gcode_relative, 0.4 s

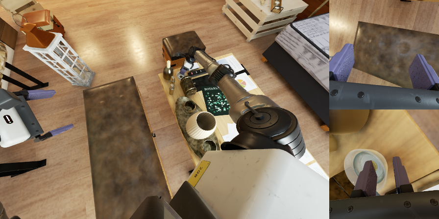R 499 -607 39, 17 39 -90, 46 -84 -28, 30. L 496 79 478, 9 -67 -73, -84 35 -42, 94. Camera 197 -42 769, 24 -27 -93, -75 -66 0

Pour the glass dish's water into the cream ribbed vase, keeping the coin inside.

T1 G91 G1 X-0.2 Y0.6 Z-1.9 A0.0 B0.0 C0.0 S0.0
